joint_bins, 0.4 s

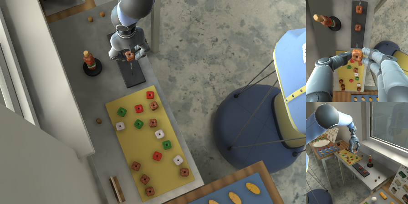R joints 125 34 -121 111 -72 23 -30, 722 -183 227, 1 -1 -100, -97 -22 0, 24, tips 0 -24 176, 15 23 178, -15 23 177. Torso joints 623. Base. Camera 717 325 1342, -4 -28 -96, -99 15 0

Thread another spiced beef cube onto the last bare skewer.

117 130 126 129 133 116 131 16 128 128 128 128 128 128 128 128 128 128 128 128 128
